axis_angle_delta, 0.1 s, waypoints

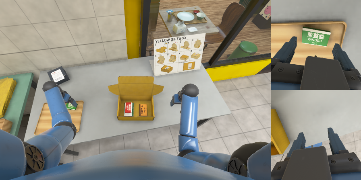R 456 -271 907, 14 0 -99, 0 -100 0, 60. L 482 483 838, 0 0 -100, -14 -99 0, 94. Base. Camera 98 0 1683, 51 0 -86, 1 -100 0

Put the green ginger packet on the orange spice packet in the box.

right position: 0.1 0.1 0.0
left position: 0.1 -0.1 -3.4; rotation: -0.27 -0.93 -0.25 0.7
base: 0.0 0.0 0.0
